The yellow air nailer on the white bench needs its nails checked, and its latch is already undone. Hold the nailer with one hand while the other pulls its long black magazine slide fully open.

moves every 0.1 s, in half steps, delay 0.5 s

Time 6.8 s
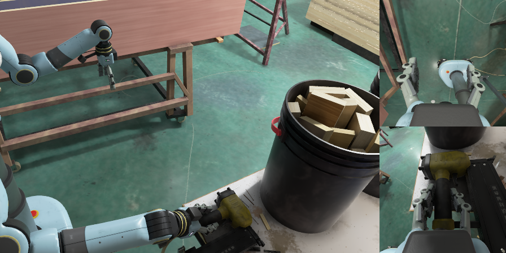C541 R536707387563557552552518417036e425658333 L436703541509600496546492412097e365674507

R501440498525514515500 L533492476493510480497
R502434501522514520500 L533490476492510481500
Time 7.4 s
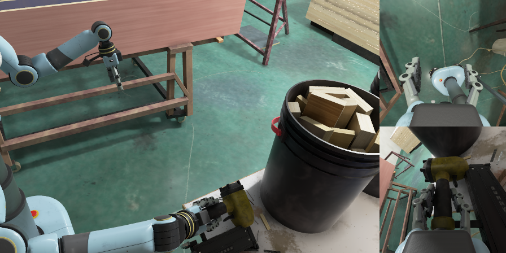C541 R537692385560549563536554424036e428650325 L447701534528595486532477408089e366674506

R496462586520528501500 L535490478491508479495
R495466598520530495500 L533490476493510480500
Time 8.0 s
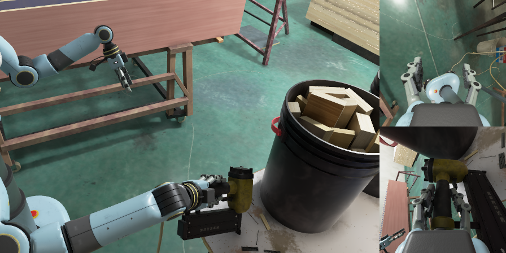C541 R537679398564551558505572431036e430650328 L459698526545585474517463409081e366674504

R508482610516528496500 L531488475491508479495
R515482607513528499500 L531488475493508480500
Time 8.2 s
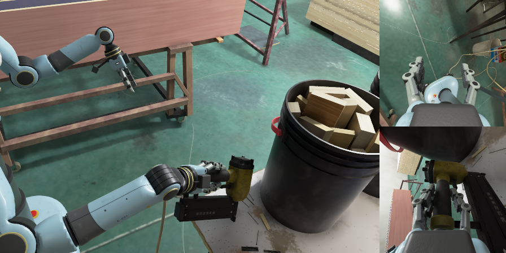C541 R537677408570547553498576435036e429659338 L463697523550581470510460409078e367673504

R517482606512528501500 L531488475493510480497
R522482605512530501500 L533488476491510481500
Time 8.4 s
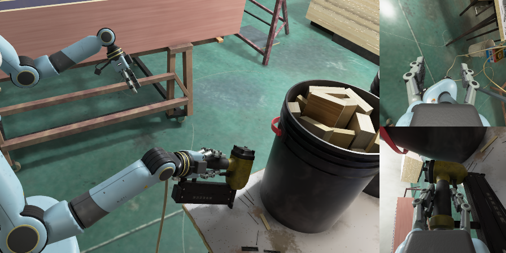C541 R538677419576545547490579440036e429668352 L466696521554577465504457410078e368673504

R522488605510532503500 L533488476491510481497
R514492603510532503500 L531488475493510480500
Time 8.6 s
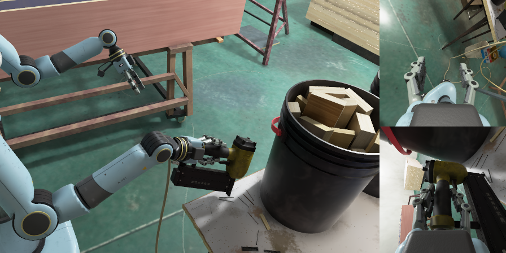C541 R540676430581543540484582445036e428674368 L470695518558572461498454411073e369673504

R502498602507532504500 L531488475493510480500
R487510598503534505500 L531488475491508479500
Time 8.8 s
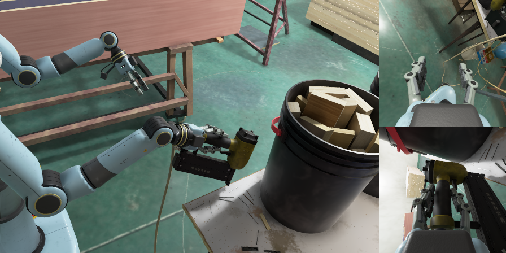C541 R542675440584543533476584451035e428675385 L474694516561567458492452413070e370672503

R476516597500534506500 L531486475491508479495
R462528596498534506500 L529488475492510481500
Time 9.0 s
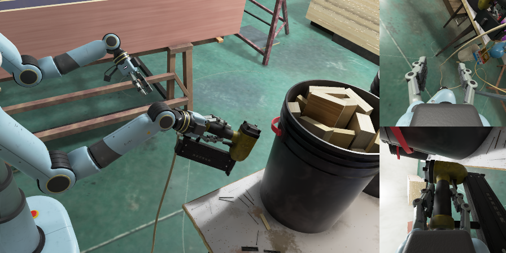C541 R546675451587544523469585457035e429672400 L478693513564561453485450415067e371671504

R456530590498532506500 L529486477492510481500
R458526572497524505500 L524488481494506484500
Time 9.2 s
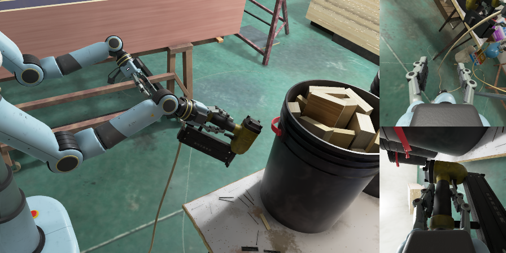C541 R547676461588546513461585464035e430667413 L481692511566555449478449417067e373670504

R467514553497518503500 L516492486495504488500
R477504533498512501500 L509494490498504493500
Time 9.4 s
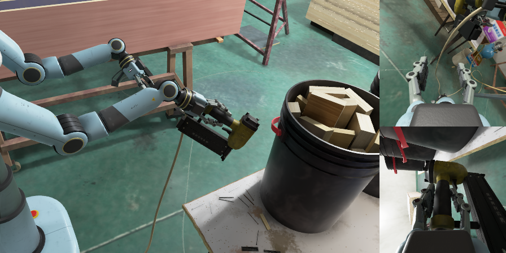C541 R546679470588548501454584470036e430661424 L485691508568548445472448419062e375669504

R485498517 L503496495499502496497
hold
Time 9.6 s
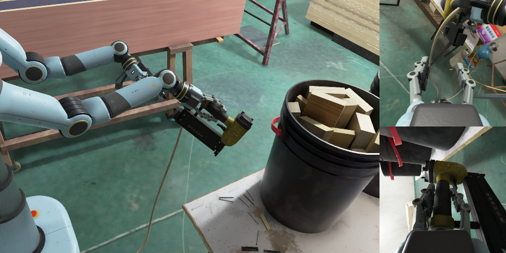C541 R542684479586551489448582476036e432652433 L488690506569542441465448422062e377667504

hold
L496496499
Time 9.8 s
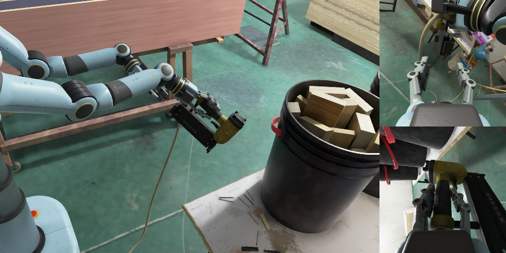C541 R539686485584552483445581479036e435643439 L491689504570538439462448423062e378666504

hold
hold
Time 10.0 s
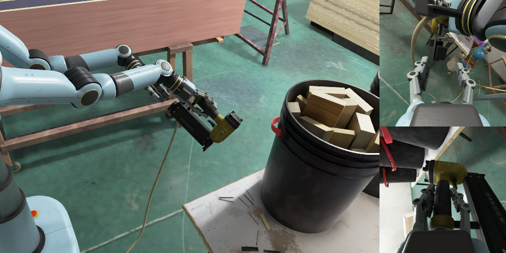C541 R538687487583553481444581480036e437637441 L491689504570537438460448424061e379665505

hold
hold
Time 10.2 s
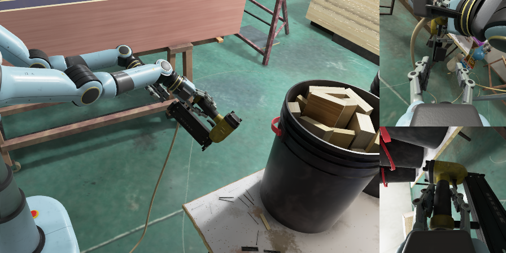C541 R537687487583553481444580481035e437638441 L491689504570536438460448424059e379666505

hold
L495496497
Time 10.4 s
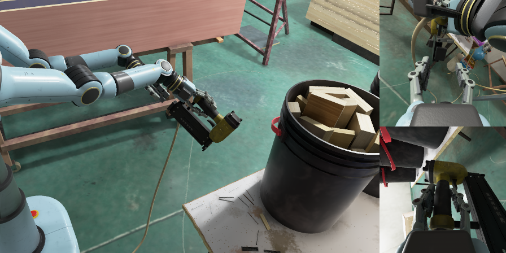C541 R538688487583553481444580480035e437637441 L491689504570537439460448424059e379666505

L495494497
hold
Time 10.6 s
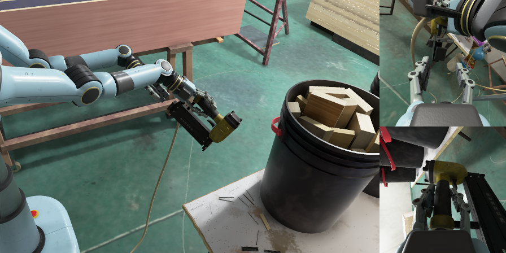C541 R538687487583553481444580480035e437637441 L491689504570537439460448424059e379666505

hold
hold
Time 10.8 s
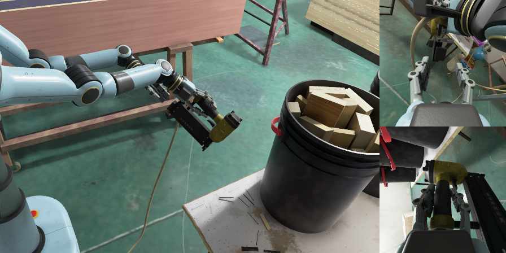C541 R538687487583553481444580480035e437637441 L491689504570537439460448424059e379666505

hold
hold
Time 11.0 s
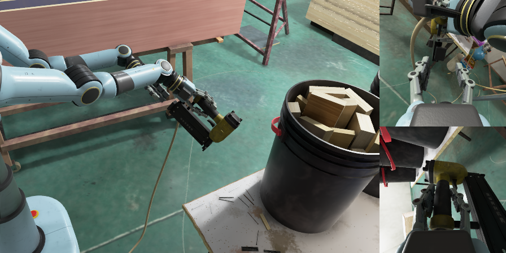C541 R537687487583553481444580480035e437637441 L491689503570537439460449424059e379666504

hold
hold
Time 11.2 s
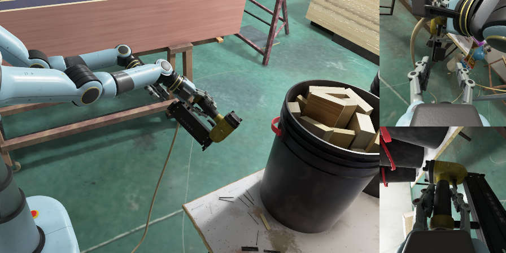C541 R537687487583553481444580480035e437637441 L491689503570537439460449424059e379666504

hold
hold
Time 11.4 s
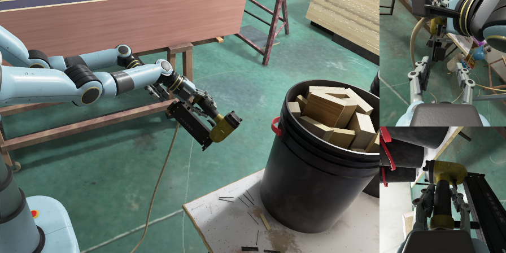C541 R537687487583553481444580480035e437637441 L491689503570537439460448424059e379666504

hold
hold
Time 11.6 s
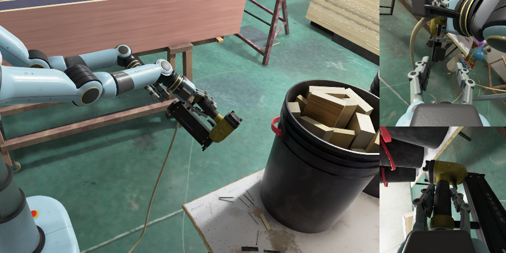C541 R537687487583553481444580480035e437637441 L491689503570537439460448424059e379666504

hold
hold
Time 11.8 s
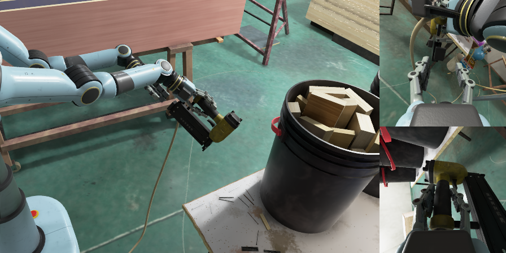C541 R537687487583553481444580480035e437637441 L491689503570537439460448424059e379666504

hold
hold
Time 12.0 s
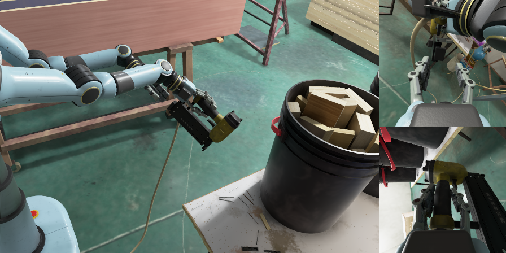C541 R537687487583553481444580480035e437637441 L491689503570537439460448424059e379666504

hold
hold
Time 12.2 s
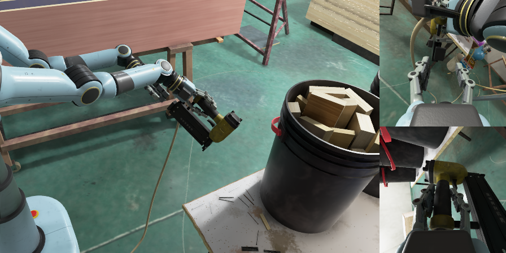C541 R537687487583553481444580480035e437637441 L491689503570537439460448424059e379666504

hold
hold
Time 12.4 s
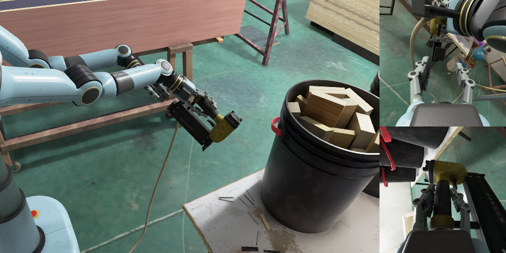C541 R537687487583553481444580480035e437637441 L491689503570537439460448424059e379666504

hold
L510500494514502495500
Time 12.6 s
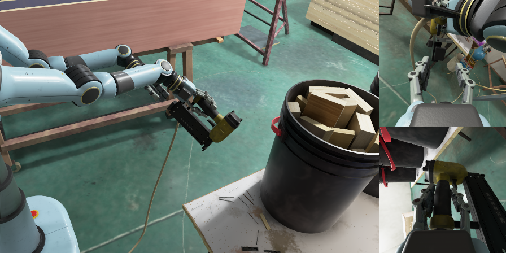C541 R537687487583553481444580480035e437637441 L491689503570537439460448424059e379666504

L522504487526502488500
L532506482530502487500
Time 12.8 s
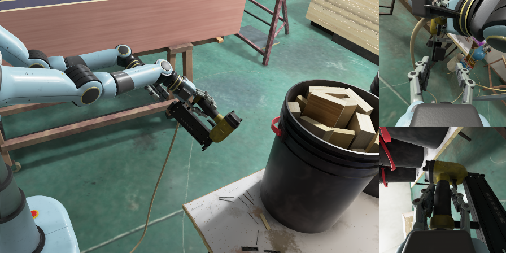C541 R537687487583553481444580480035e437637441 L491689503570537439460448424059e379666504

L532510482525502490500
L529508483516502494500
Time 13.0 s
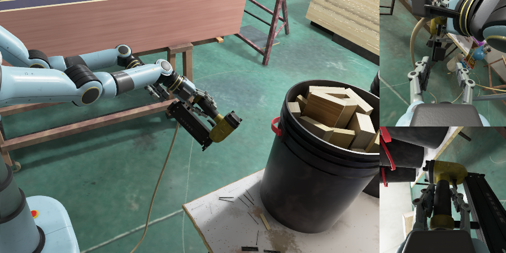C541 R537687487583553481444580480035e437637441 L491689503570537439460448424059e379666504

L523512485
L513506489
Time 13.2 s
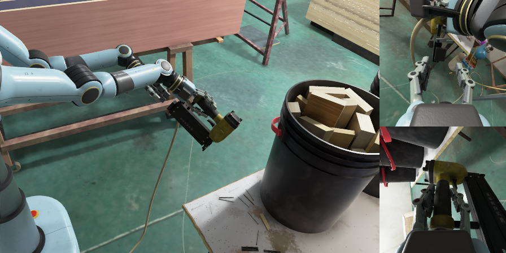C541 R537687487583553481444580480035e437637441 L494689502571539441458457420059e380665503

L506502491
L501498496
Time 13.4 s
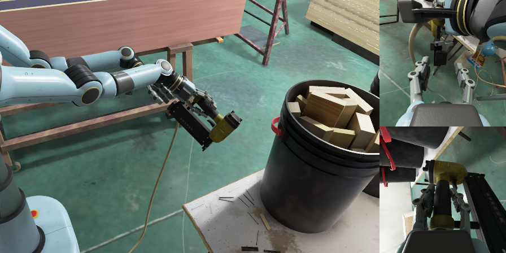C541 R537687487583553481444580480035e437637441 L497690500572542444456466417059e383664501

hold
hold
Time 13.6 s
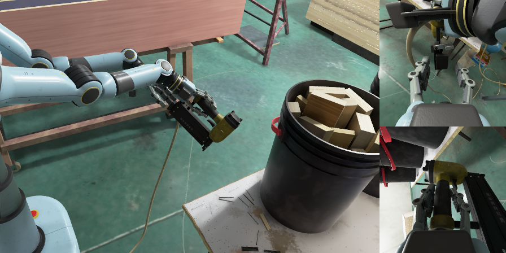C541 R537687487583553481444580480035e437637441 L500692499572543445455469416059e385662501

L498496501501500498460
L498496499501500498460
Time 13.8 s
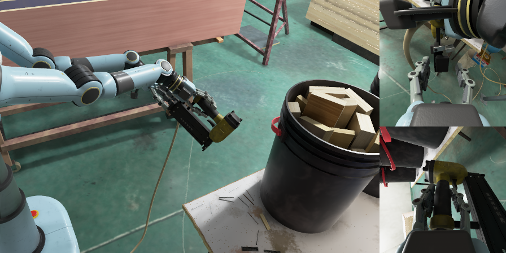C541 R537687487583553481444580480035e437637441 L501693498572543445455468416059e386661500

L496498499500500500460
L496498499500500500460
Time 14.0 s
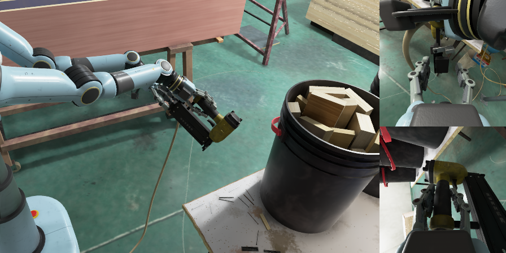C541 R537687487583553481444580480035e437637441 L501693498572543445455469416059e386661500

L496496499500500500463
L497496497
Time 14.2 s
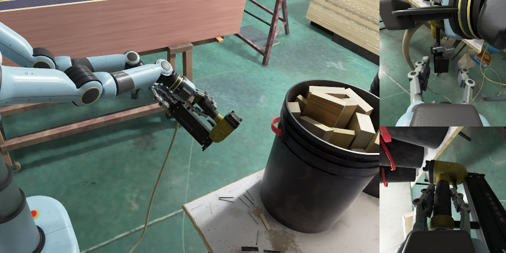C541 R537687487583553481444580480035e437637441 L501693498572542445455469416058e386661500

hold
hold
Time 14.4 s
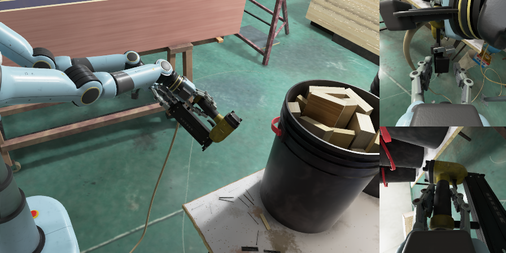C541 R537687487583553481444580480035e437637441 L501693498572542445455469416037e386661500

hold
hold
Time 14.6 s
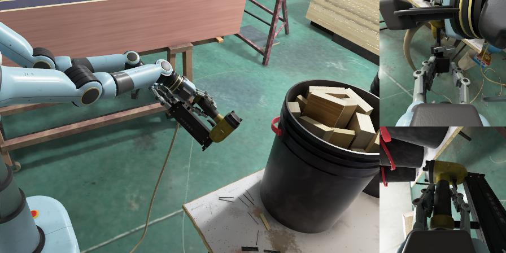C541 R538687487583553482444581481035e437638441 L502693498572542446455468416030e386661501

hold
L480488507
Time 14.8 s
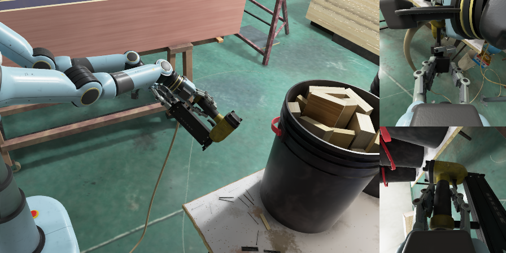C541 R538687487583553482444581481035e437638441 L502693498572542446456468416030e386661500

L462476519
L437462535
L422454546
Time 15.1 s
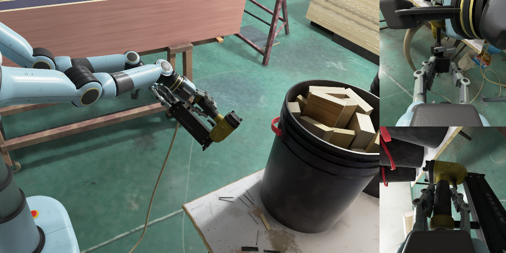C541 R538687487583553482444581481035e437638441 L502693498572542446456468416030e386661500

L412450551
L412450551
